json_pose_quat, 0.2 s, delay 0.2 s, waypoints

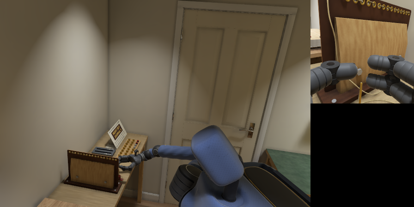R 285 -890 112, 91 42 -1, 42 -91 0, 13, tips 0 -18 159, 15 17 160, -15 17 160. Base. Camera 442 475 1073, -26 -91 -33, -97 25 7
{"arm": {"position": [0.285, -0.890, 0.112], "rotation": [0.152, -0.692, -0.155, -0.689], "gripper": 0.013, "thumb": [0.000, -0.018, 0.159], "index": [0.015, 0.017, 0.160], "middle": [-0.015, 0.017, 0.160]}, "base": [0.000, 0.000, 0.000]}

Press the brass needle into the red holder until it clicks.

{"arm": {"position": [0.285, -0.890, 0.119], "rotation": [0.148, -0.690, -0.158, -0.691], "thumb": [0.000, -0.019, 0.159], "index": [0.015, 0.016, 0.160], "middle": [-0.015, 0.017, 0.161]}, "base": [0.000, 0.000, 0.001]}
